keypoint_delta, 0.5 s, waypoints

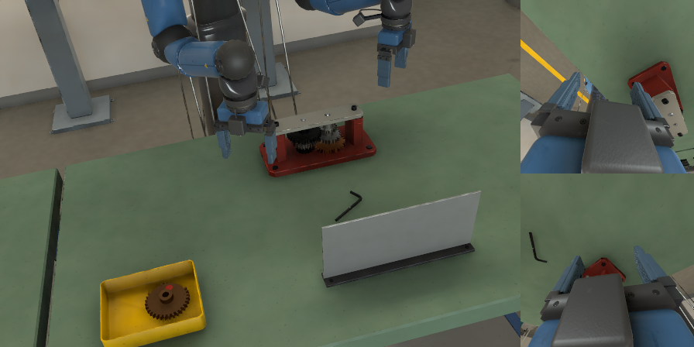R -92 692 934, 1 100 -1, -95 1 31, 94. L 266 672 1198, 0 100 0, -55 0 -84, 94. Base. Camera 807, -6 63 78, 100 10 0

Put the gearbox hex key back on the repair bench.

R435480519501502516494500486 L500500500 B500500500
